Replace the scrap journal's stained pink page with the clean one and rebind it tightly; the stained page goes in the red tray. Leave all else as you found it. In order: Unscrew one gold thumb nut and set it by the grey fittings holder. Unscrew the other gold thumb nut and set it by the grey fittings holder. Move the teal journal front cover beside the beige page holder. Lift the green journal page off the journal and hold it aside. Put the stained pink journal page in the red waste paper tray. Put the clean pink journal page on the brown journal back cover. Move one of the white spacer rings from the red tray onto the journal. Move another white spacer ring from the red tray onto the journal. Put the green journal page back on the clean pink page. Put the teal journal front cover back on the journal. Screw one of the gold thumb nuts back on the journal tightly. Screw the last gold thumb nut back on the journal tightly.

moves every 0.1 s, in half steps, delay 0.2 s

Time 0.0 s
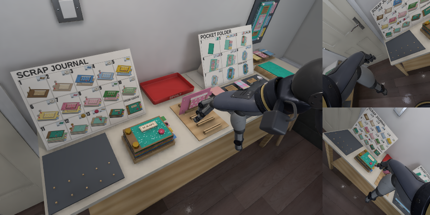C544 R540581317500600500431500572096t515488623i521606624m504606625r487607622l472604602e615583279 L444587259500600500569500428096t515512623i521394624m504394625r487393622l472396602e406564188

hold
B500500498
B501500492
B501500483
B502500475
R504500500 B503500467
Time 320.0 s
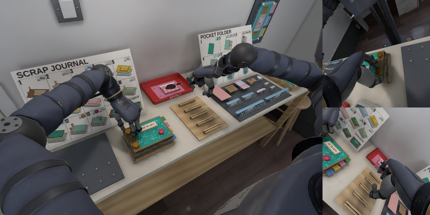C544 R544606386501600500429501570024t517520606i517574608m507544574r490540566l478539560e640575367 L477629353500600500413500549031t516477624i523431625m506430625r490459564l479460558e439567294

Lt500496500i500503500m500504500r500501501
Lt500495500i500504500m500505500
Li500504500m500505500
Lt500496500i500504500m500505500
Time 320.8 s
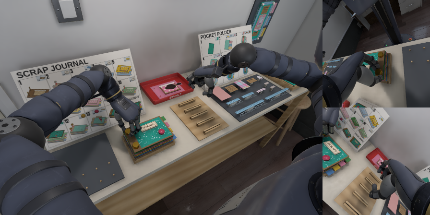C544 R544606386500600500429501570024t517520606i517574608m507544574r490540566l478539560e640575367 L477629353500600499413500549022t515473625i523437625m506437626r490460566l478461559e439567294

L498502500t502474491i499509496m500510494r500500497
Lt502474490i499510496m499512494l501500497
Lt502474490i498511496m499513494r500500497
Lm499514495r500500497l501500498
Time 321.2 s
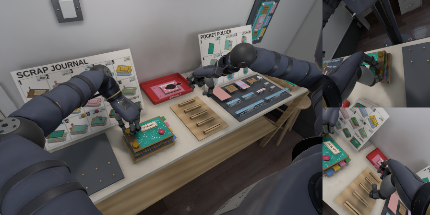C544 R544606386501600500429501570024t517520606i517574608m507544574r490540566l478539560e640575367 L476629353500600500413500549017t516470624i524439624m507438625r490460564l479461557e439567294

Lt501477492i498510497m500513495l500500498
Lt501483495i499507498m500509497r500500497l500500498
Lt500488497i500504499m500506498l500500498
Lt499493499i500501500m500503499r500499499l500499499
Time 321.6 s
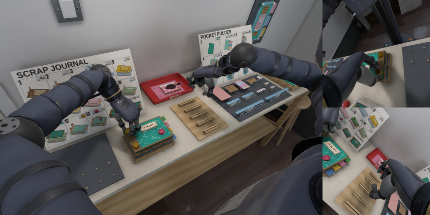C544 R544606386500600500429501570024t517520606i517574608m507544574r490540566l478539560e640575367 L476629353500600500413500549015t516469624i523440624m506439624r490460561l479460555e439567294

L500504500500504500500t499494499i500500501m500502499l500499500
L500504500500530500500r500499502l500500502e520498521
L500506500500558500500i500501499
L502504500500572500500i499503499m501504499
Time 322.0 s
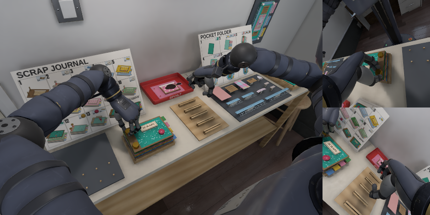C544 R544606386500600500429501570024t517520606i517574608m507544574r490540566l478539560e640575367 L476629353500600500414500552018t515471625i524438625m506438625r490459559l478460554e440567296

L500504498500574500500t498492497i499504498e543494541
L500504498500576500500t498490497
L498504498500576502500t497488496i499505498
L498504498498574502500
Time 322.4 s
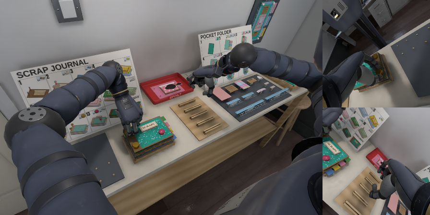C544 R544606386500600500429501571024t517520606i517574608m507544574r490540566l478539560e640575367 L477629353501600500451500587018t517471624i523438625m506439625r490459561l478460555e449566304

L498504500498570502500t498486496i499507498m500503499r500499499l501500499e528490519
L500504500498546500500t498485496m500506498
L498502498
Lt498484495i499509497r500500499l500499499
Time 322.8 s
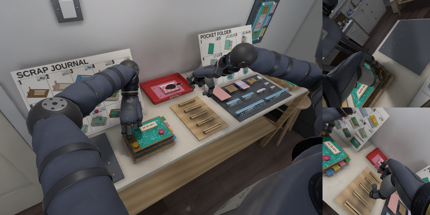C544 R544606386500600500429501570024t517520606i517574608m507544574r490540566l478539560e640575367 L477629353500600500499500600018t517471624i523437625m506439625r490459561l479460555e454565308

Lt498482494m500506497
L498502500500498500500t498486496i499507498m500505498
L498500500500488500500t499495499i500502500m500502500l500501500
L498498498500470500500t500501500i500499500m500499500r500500501
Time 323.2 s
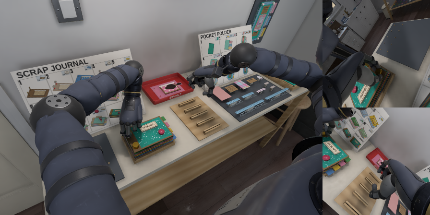C544 R544606386500600500429501570024t517520606i517574608m507544574r490540566l478539560e640575367 L477629353501600499502501600017t516471624i523437625m506440625r490458560l479459554e454565308

L498498498500440500500t500502500i500498500m500498500e480504485
L498500500500412500500t501503500i500496500m500497500
L498498500500398500500t501503500i500495500m500496500
L500498498500396500500t500504500m500492500r500500502l500500502e442506447
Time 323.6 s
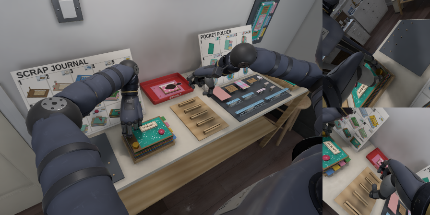C544 R544606386500600500429501570024t517520606i517574608m507544574r490540566l478539560e640575367 L477629353500600500471500596022t516473624i523436625m506437625r490459560l478460554e450566305

L500498498500394500500t499502500i500497500m500494500
L500498500500394500500r499500503e436492428
L500498500500396498500t499500500l500500502
L502498500502402498500r500500502
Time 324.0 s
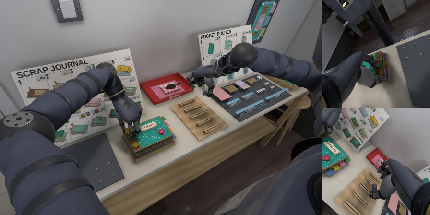C544 R544606386500600500429501570024t517520606i517574608m507544574r490540566l478539560e640575367 L476629353499600499412500548031t516477624i523431625m506430625r490459562l478460556e437567292

L502498498502438498500r500500502e466488448
L502498498500476498500l501500502
L502498502r500501501
Lr500501501
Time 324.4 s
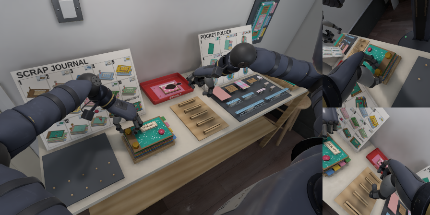C544 R544605386500600500429501570024t517520606i517574608m507544574r490540566l478539560e640575367 L476629353500600500400500495032t515477624i523430625m506430625r490459565l478460557e430564282

L500500500t500496500i500503500m500504500r500501501
Lt500495500i500509500m500505500
L500502498i501506500m500505500
L500502500t499496500i500504500m500505500
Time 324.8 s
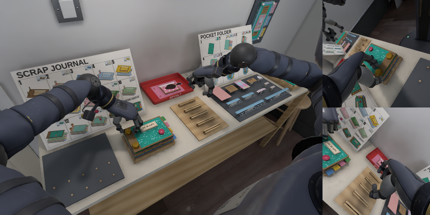C544 R544606386501600500429501570024t517520606i517574608m507544574r490540566l478539560e640575367 L477629353500600499400500494028t515475624i523432625m506432625r490460566l479460559e430565282

Lt499500500i500503500m500505500
Lt500491498i499504499m500503499r500500499
Lt502481494i499508497m499507496r500500497l500500498
Lt503473490i498511496m499510494
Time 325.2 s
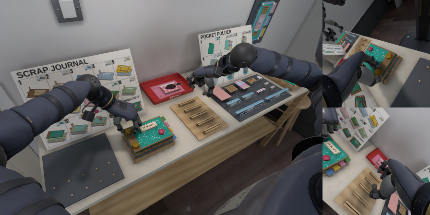C544 R544606386500600500429501570024t517520606i517574608m507544574r490540566l478539560e640575367 L477629353500600499400500494021t515473625i524438625m507437626r490460566l479460559e430565282

L500500500500506500500r500500497l501500497
L500500500500536500500t502475491i498512496m500511495r500500497
L502502500500570500500t501479493i499511497m500510497l501499498
L502502500500586500500t500483495i499509497m500509497r500500497l500500498e548510566
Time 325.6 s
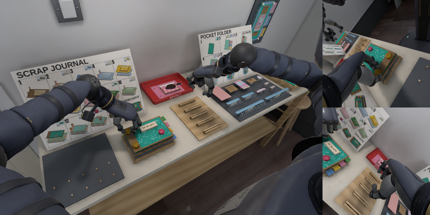C544 R544606386501600500429501570024t517520606i517574608m507544574r490540566l478539560e640575367 L476629353500600500400500499017t516469624i523439625m506437624r490460563l479460556e431566284

L502502500500590500500t498480493i498510497m500509497l500500498
L500502500500592500500t496477492i498511496m500509496r500499497l500500498e559500565
L500502500500592500500t495476491i498511496m500510496r500499497l500499498
L502502502500592500500t494477491m500511495l500499498
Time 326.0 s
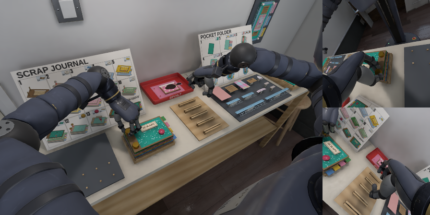C544 R544606386501600500429501571024t517520606i517574608m507544574r490540566l478539560e640575367 L476629353501600500418500557015t521469624i523440625m506438624r490460560l479460554e441567298

L506502503500592500500t492480492i499507497m500512495r500499498e551488542
L506502503500592502500
L508500503500586502500t489483493m500513495r500499499l500499499
L510500501500554500500t495482493i498507498r499499499
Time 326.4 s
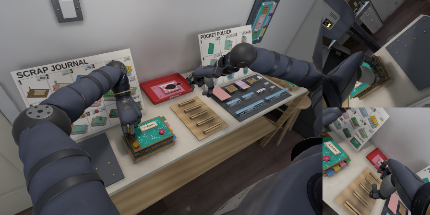C544 R544606386501600500429501570024t517520606i517574608m507544574r490540566l478539560e640575367 L475630353500600500470500596007t523463622i523444623m506438624r490459557l478459552e451566306

L512502501500522500500
Li499507498r500499499
Lt493490496i499506498m499511496
Lt492495498i500504499m499509497r500499500
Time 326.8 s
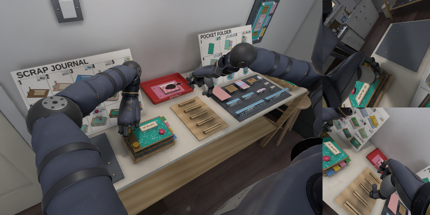C544 R544606386501600500429501570024t517520606i517574608m507544574r490540566l478539560e640575367 L475629353499600500503500600000t525456620i522445623m506439625r490458556l478458551e453565308

L510502501500500498500t491499500i500502500m500506498
Lt491502501i500501500m500505498
L502500500500500500500t491504502i500499501m500504499
Li500499500
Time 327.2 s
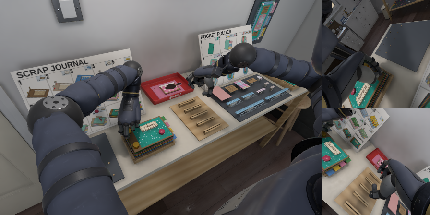C544 R544606386501600500429501570024t517520606i517574608m507544574r490540566l478539560e640575367 L475629353500600500503500600000t525457621i523445624m506439625r490457556l478458551e453565308

Lt491502501i500501500m500505498
Lt492501501
L500500500500500500500
hold
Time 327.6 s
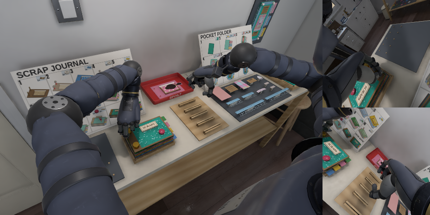C544 R544606386501600500429501571024t517520606i517574608m507544574r490540566l478539560e640575367 L475629352499600500503500600002t524459622i523445624m506439626r490457556l478458551e453565307

hold
Lt494500500i500501500m500505499r500500501l500500501
hold
Lt494502500i500499500m500503499r500501501
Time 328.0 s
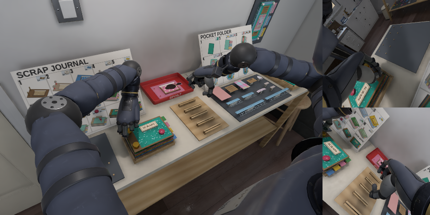C544 R544606386501600500429501571024t517520606i517574608m507544574r490540566l478539560e640575367 L474629352499600499503501600002t522459622i523445624m506440625r490457556l478458551e453565307

Lt493510502i501491501m500496500r500502503l501502503
Lt493518502i500484501m500489500r500502507l501502506
Lt493519502i500483501m500487500r500501505l500501504
Lt493519501l500500502
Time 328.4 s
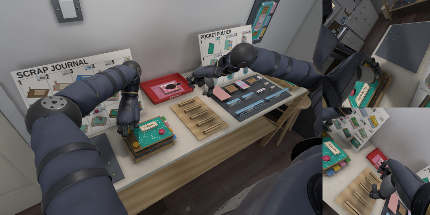C544 R544606386501600500429501570024t517520606i517574608m507544574r490540566l478539560e640575367 L474629352499600499503501600007t522462623i524441625m506438625r490459558l478459553e453565307

Lt495511500r500500502l500500502
L500500500t499503500
Lt501498500r500500502
Lr500500502
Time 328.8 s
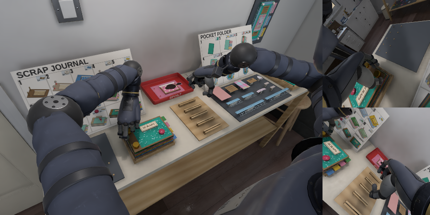C544 R544606386500600500429501571024t517520606i517574608m507544574r490540566l478539560e640575367 L475629352499600499503501600041t514483624i524427626m506427625r490459563l478460557e453565307

Ll501501501
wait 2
L502500500
L510502501500500498500
L512498501
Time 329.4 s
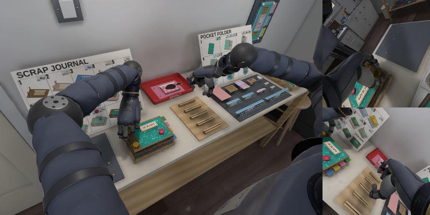C544 R544606386500600500429501570024t517520606i517574608m507544574r490540566l478539560e640575367 L475629353499600500503500600038t515480624i524427626m506427625r490459566l479461559e453565307

L506488501
L495474493500494500500
L488462480500486500500
L480452463500474500500e458458461
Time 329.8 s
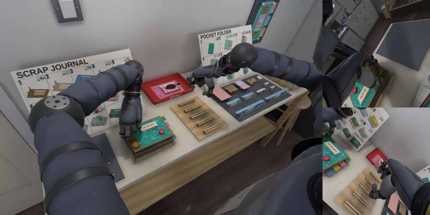C544 R544606386500600500429501570024t517520606i517574608m507544574r490540566l478539560e640575367 L477627353500600500502500600038t515480624i524427626m506427625r490459566l479461559e453564307

L470448444500460500500e442446443
L462448429500448500500e427456421
L460452417500442498500e421470406
L460458417498442498500e426478396
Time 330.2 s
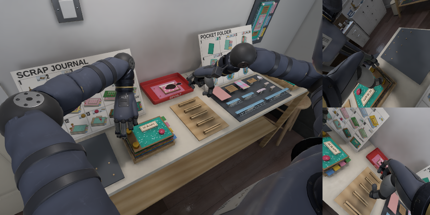C544 R544606386500600500429501570024t517520606i517574608m507544574r490540566l478539560e640575367 L472617344500600500479500598038t515480624i524427626m506427625r490459566l479461559e441555296

L463464423498446498500e440482400
L471474440498458500500
L481482459498472500500
L490490479498484500500
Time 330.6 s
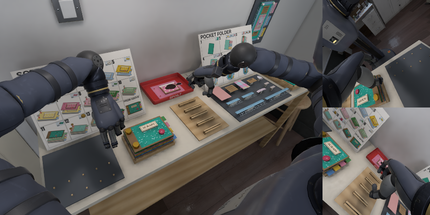C544 R544606386500600500429501570024t517520606i517574608m507544574r490540566l478539560e640575367 L463609327500600500443500582038t515480624i524427626m506427625r490459566l479461559e428551275

hold
L500500500500498500500
L500500500
hold
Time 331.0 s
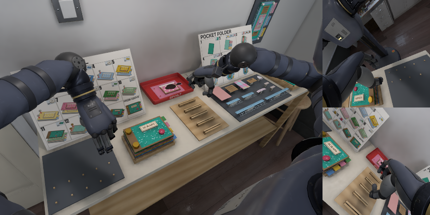C544 R544606386500600500429501570024t517520606i517574608m507544574r490540566l478539560e640575367 L462607323500600500435500576038t515480624i524427626m506427625r490459566l479461559e426551271

hold
hold
hold
hold
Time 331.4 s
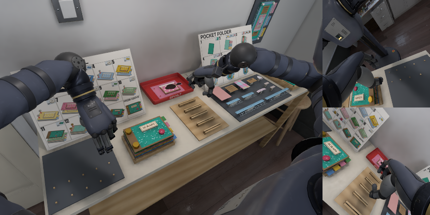C544 R544606386500600500429501570024t517520606i517574608m507544574r490540566l478539560e640575367 L462607323500600500434500575038t515480624i524427626m506427625r490459566l479461559e426551271

hold
hold
hold
hold
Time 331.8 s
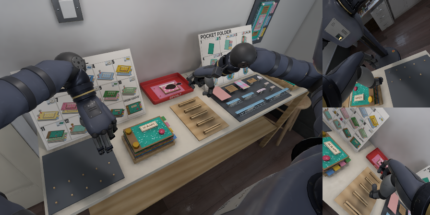C544 R544606386500600500429501570024t517520606i517574608m507544574r490540566l478539560e640575367 L462607323500600500434500575038t515480624i524427626m506427625r490459566l479461559e426551271

done
